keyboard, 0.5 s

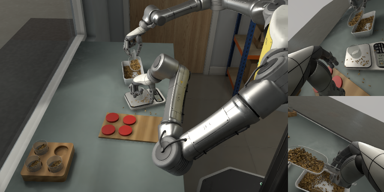R -54 723 1308, 3 97 -24, -100 2 -7, 15, tips 16 35 134, 26 66 135, 7 66 135, -11 47 60. L -1 739 954, 0 100 0, 82 0 -57, 66, tips 12 -10 134, 26 -92 136, 7 -92 135, -11 -44 71. Base. Camera 863, 0 61 79, 100 0 0

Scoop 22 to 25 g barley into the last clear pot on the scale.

R> d11 f17 s73 i12 j1 x14 L> x1
